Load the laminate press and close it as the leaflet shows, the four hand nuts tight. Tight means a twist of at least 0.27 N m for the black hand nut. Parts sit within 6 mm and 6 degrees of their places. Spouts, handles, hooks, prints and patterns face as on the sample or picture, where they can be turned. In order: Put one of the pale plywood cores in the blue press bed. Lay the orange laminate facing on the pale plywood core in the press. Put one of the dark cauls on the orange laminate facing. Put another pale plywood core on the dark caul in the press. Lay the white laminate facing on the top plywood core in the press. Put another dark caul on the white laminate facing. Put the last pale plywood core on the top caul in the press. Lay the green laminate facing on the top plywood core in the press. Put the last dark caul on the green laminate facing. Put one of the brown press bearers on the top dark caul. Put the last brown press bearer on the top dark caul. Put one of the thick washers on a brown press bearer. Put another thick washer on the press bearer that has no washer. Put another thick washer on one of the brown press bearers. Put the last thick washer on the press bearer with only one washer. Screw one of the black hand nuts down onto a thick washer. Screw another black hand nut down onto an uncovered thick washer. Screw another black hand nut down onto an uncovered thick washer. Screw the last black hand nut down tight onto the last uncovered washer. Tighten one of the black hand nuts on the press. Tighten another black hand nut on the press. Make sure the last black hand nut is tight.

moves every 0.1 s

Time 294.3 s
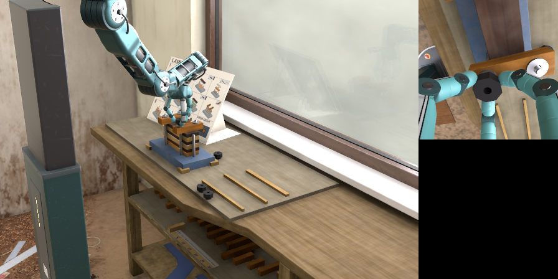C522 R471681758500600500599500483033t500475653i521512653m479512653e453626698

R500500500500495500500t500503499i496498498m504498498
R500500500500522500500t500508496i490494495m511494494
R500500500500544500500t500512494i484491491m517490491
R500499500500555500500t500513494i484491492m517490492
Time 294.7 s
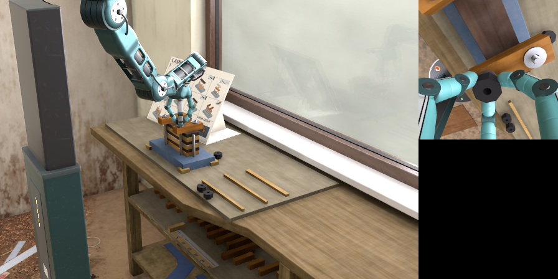C522 R471681758500600500584500446030t500476652i519511652m480512652e451629694

R500499500500557500500t500511495i486492493m515491493
R499499500500556500500t500513494i485491492m516491492
R499499500500556499500t500513495
R499499500500556499500
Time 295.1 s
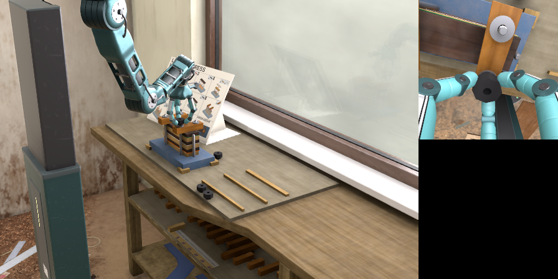C522 R471681757500600499518499402030t500476652i519511652m480512652e443637685

R499499501501552500500t500509496i489493494m512493494
R500499501501534500500t500503499i496498499m504497499
R500499501501512500500t500499500i501500500m499500500
R500499501500485500500t500499500m499501500
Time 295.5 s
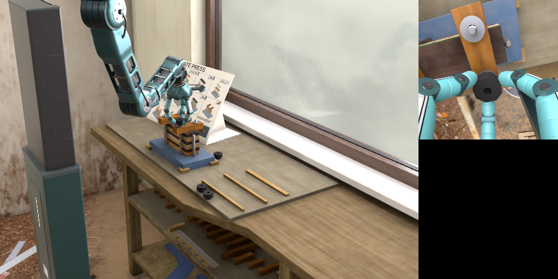C522 R471681757500600500481500402033t500475652i521512653m478512653e439639682

R500500501499465500500t500498500i501501500m499501500
R500500501499456500500t500498499i501501499m498501499
R500500500500454500500
R500500500500454500500t500499500m499501500
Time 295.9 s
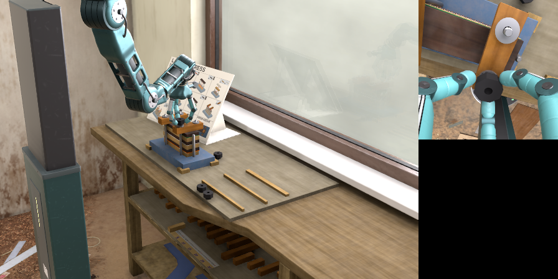C522 R471681758501600500543499410036t500473651i522513652m477513652e444636686

R501500500500454500500
R501500500500454501500
R500500500500454501500t500501501i499499501m502499501
R500500500500454500500t500504500i497498501m504498500
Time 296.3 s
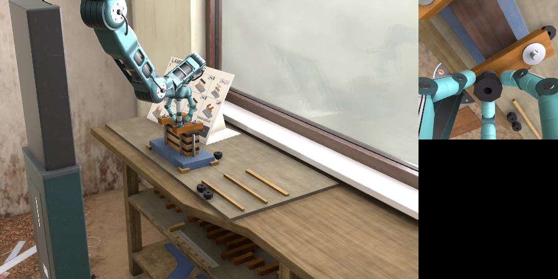C522 R471681757500600500590500456036t500473652i522513652m477513653e451630693

R500500500500458500500m505497500
R500499501500473500500t500505500i496498500m505497500
Rt500502499i496498498m504498498
Rt500507497i490494495m510494495
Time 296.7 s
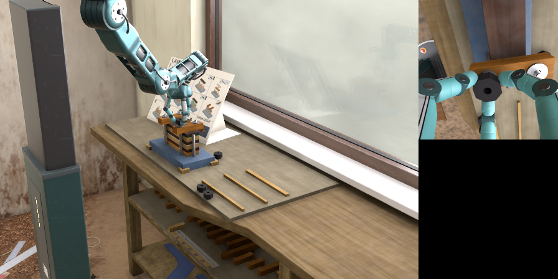C522 R471681758500600500599500488032t500475653i521512653m479512653e453625699

R500500500t500512494i484491491m516491491
R500500500500504500500t500513494i483490491m517490491
R500499500500523500500m516491492
R500499500500544500500t500512495i484491492
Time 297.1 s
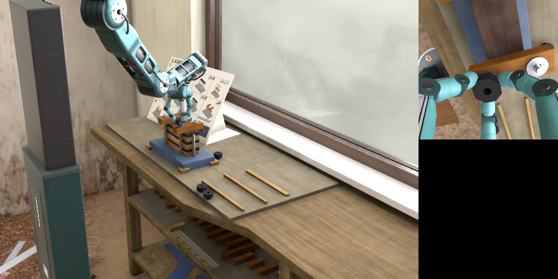C522 R471681758500600499594500466030t500476652i519511652m480512652e453627697

R500499500500555500500
R500499500501557500500
R499499500501556500500
R499499500500556500500
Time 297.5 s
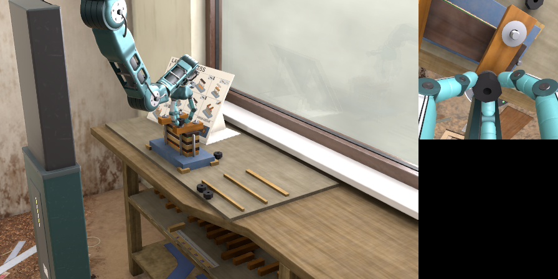C522 R471681757500600500539500408030t500476652i519511652m480512652e445635687

R499499501500557500500
R499499501500553499500t500509496i488493494m512493494
R500499501501534499500t500503499i496498498m504498498
R500499501501512500500t500499500i501500500m499500500
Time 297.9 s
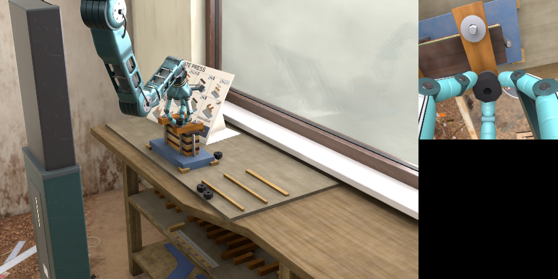C522 R471681757500600500478500402031t500476652i520512652m479512652e439639683

R500499501500485500500t500499500
R500500501499465500500t500498500i501501500m499501500
R501500501499455500500t500498500i501501500m498501500
R500500500500454500500t500498500
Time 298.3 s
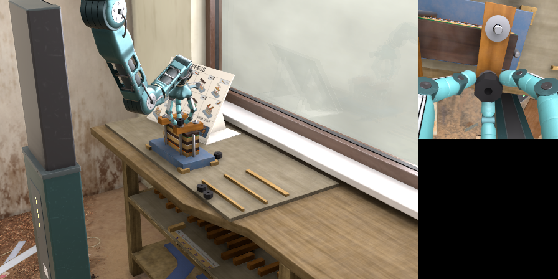C522 R471681758500600500527499404036t500473652i522513652m477513653e442637684

R500500500500454500500
R500500500500454500500
R501500500500454501500
R501500500500454501500t500502500i497499500m503499500
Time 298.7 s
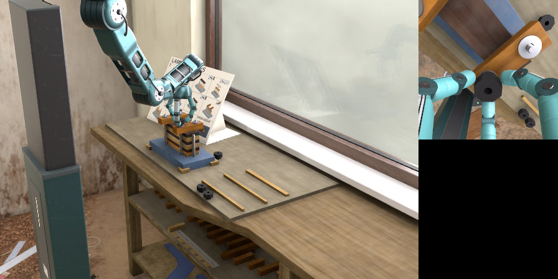C522 R471681758500600500581500442037t500473652i523513653m477513653e449632691

R500500500500455500500t500504500i496497500m504497500
R500500500500458500500
R500500501500474500500t500504500i496498500m500500499
R500500501500496500500t500502499i495497498m504497498
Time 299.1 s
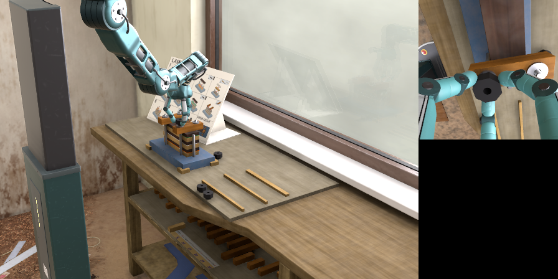C522 R471681758500600500599500486032t500475653i520512653m478513653e453625699

R500500500500523500500t500507497i490494495m511494495
R500500499500544500500t500512495i484491491m518490492
R500499499500554500500i484491491m518490491
R499499500500556500500t500512495i485491492m517490492
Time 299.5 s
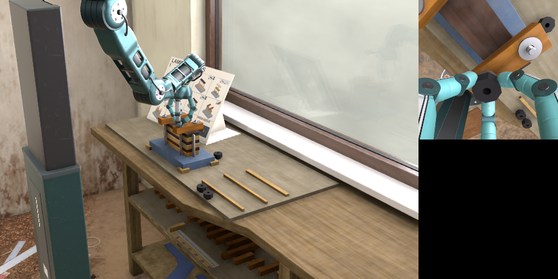C522 R471681757500600499572499430030t500476652i519511652m480512652e450632692

R499499500500556500500
R499499500501556500500
R499499501501556499500t500512495m516490492
R499499501500553499500t500509496i489493494m512493494
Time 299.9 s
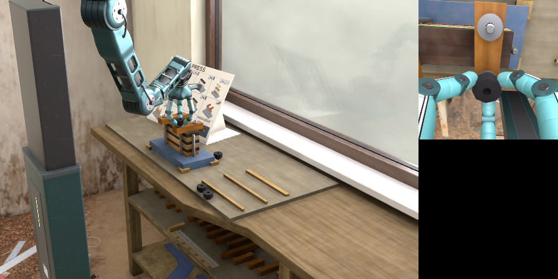C522 R471681757500600499499499400030t500476652i519511652m480512652e442638684

R499499501501535499500t500503499i496498498m504497498
R500499502501512499500t500499500i501500500m499500500
R500499501500485500500t500498500m499501500
R500499501499465500500t500498500i501501500m499501500
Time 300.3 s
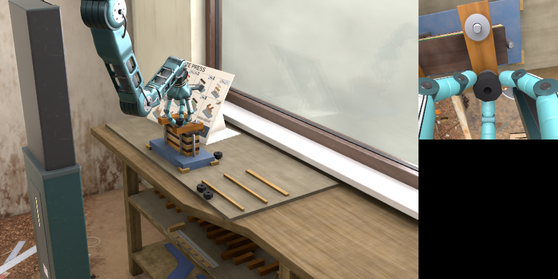C522 R471681757500600500494500400034t500474652i521512653m478513652e440639683

R501500501500455499500t500498500i501501500m498501500
R500500501500454500500t500498500i501500499
R500500500500454500500t500499500
R501499500500454500500i502501500m499501500
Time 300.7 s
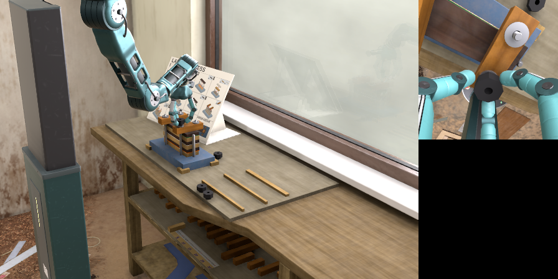C522 R471681758501600500557500418037t500472652i522513652m477514653e445635687

R501500500500454500500
R501500500500454500500t500502500i499499500m503498500
R500500501500455501500t500504500i496498500m504497500
R500500501500458501500t500504500
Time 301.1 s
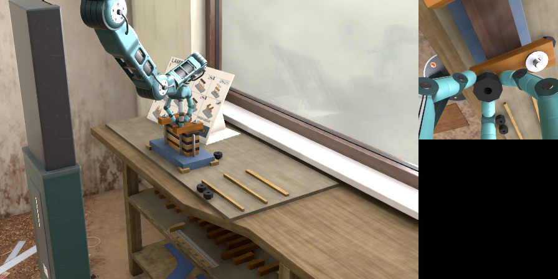C522 R471681757500600500596500471034t500474652i521512652m478513653e452628695

R500499501500473500500t500504500i496498500m501500500
R500499500500489500500t500501500i499499500m503498499
Rt500505498i493496497m509495496
Rt500510496i487493494m515491493
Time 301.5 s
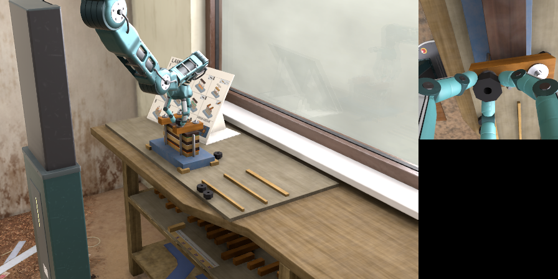C522 R471681758500600500599500488031t500476652i521512653m479512653e454625699

R500500500500505500500t500513494i483490491m518490491
R500500500500524499500
R500500500500544499500t500510496i487493494m514492494
R500499500500554500500t500508497i490494495m511493495
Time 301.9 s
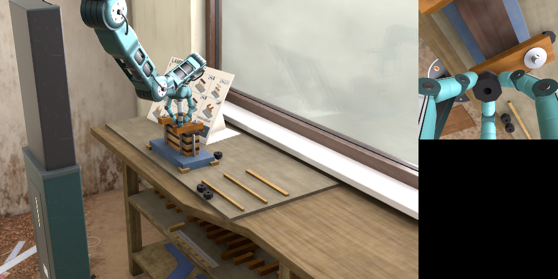C522 R471681758500600500585499447030t500476652i519511652m480512652e451629694

R500499500500556500500i489494495m512493495
R500500500500557500500t500510496i488493494m514492493
R499500500501557500500t500512495i486492493m516491492
R499499500501557500500
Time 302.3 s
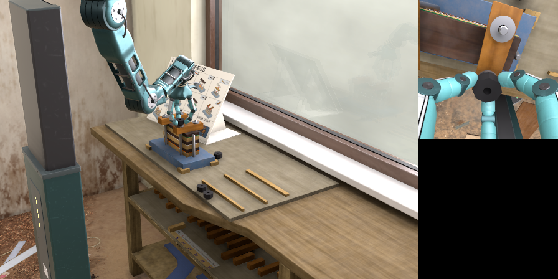C522 R471681757500600500518500402030t500476652i519511652m480512652e443637685

R499499501500553500500t500509496i489493494m512493494
R500499501500534500500t500503499i496498499m504498499
R500499501501512500500t500499500i501500500m499500500
R500500501500485500500t500498500m499501500
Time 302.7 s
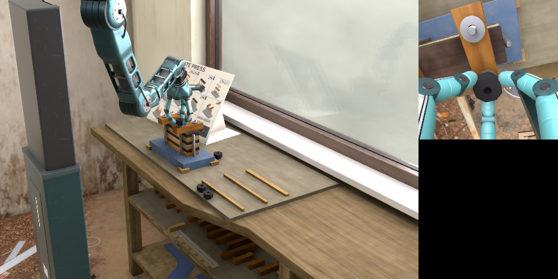C522 R471681757500600500481500402033t500475652i521512653m478512653e439639682

R500500501500465500500t500498500i501501500m499501500
R500500501500455500500t500498500i501501500m498501500
R500500500500454500500t500498500i501501499
R500500500500454500500
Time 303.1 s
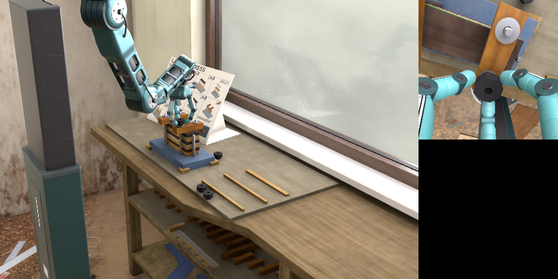C522 R471681758500600500543500410037t500473652i522513652m477514653e444636685

R500500500500454500500
R501500500500454500500i501501500m499501500
R501500500500454500500t500502501i499499501m503498500
R500500500500454501500t500504501i497498501m505497500
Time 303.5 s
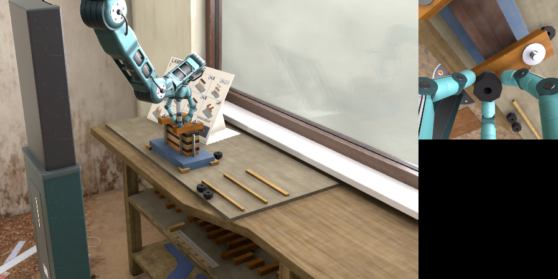C522 R471681757501600500590500456037t500473653i523513652m477513653e450630693

R500500500499458501500t500505500
R500499501500475500500t500506500i495497500m501499500
R500499501500495500500t500504498i496498498m505497497
R500500500500522500500t500508496i490494495m512493494
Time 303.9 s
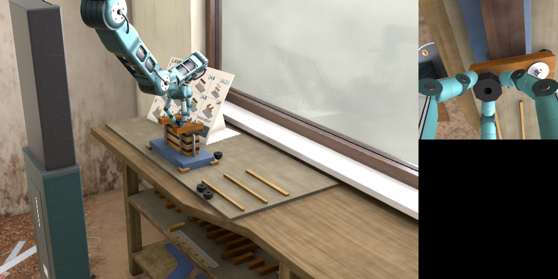C522 R471681758500600500598500481032t500476653i521512653m479512653e453625699

R500500500500544500500t500510495i488493494m515491493
R500499500500555500500m514492494
R500499500500556500500t500510496m514492494
R500499500500556499500t500512496i487493494m515491493
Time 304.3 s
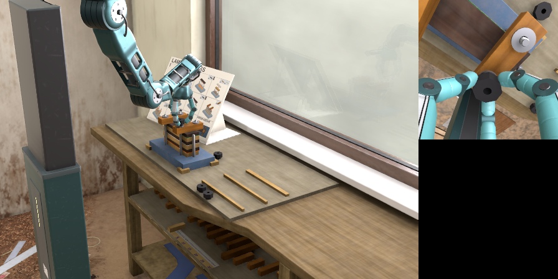C522 R471681757500600499556499417030t500476652i520511652m480512653e448634689

R500499500500556499500t500513495i485492493m517490492
R500499500501556500500t500514494i484491492m518490491
R500499500501552500500t500510496i488493495m514492494
R500499501501534500500t500503499i496498498m505497498
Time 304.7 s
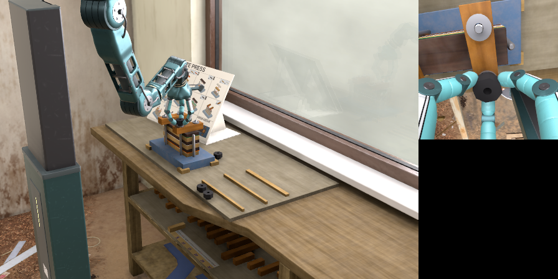C522 R471681757500600500483500401030t500477652i520511652m480512653e440638683

R500499501500512500500t500499500i501500500m499500500
R500499501500485500500t500498500i501501500m499501500
R500500501500465500500t500498500i501501500m499501500
R500501500500455500500t500498500i501501500m498501500
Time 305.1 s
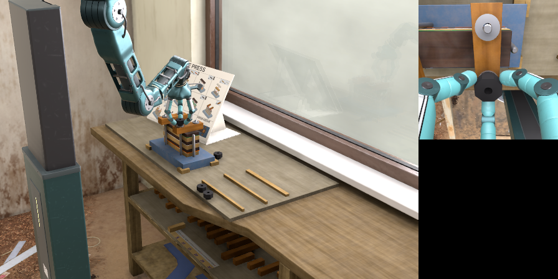C522 R471681758500600500510500401035t500474653i522513653m478513653e441638683

R500500500500454500500t500497500i502501500m497502500
R500500500500454500500
R500500500500454500500
R500500500500454500500
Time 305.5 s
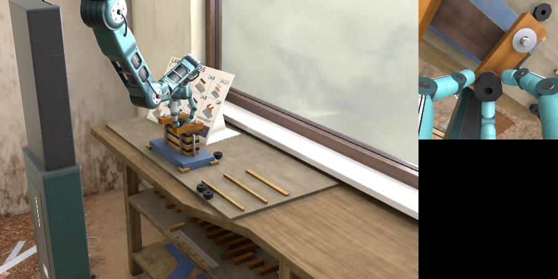C522 R471681758501600500570500429040t500472653i524514653m475514653e447634689

R501500500500454500500t500504500i497498500m504498499
R501500500500454500500t500506500i495497500m506497499
R500500500500458501500
R500499500500473501500t500501500i495497500m505497500
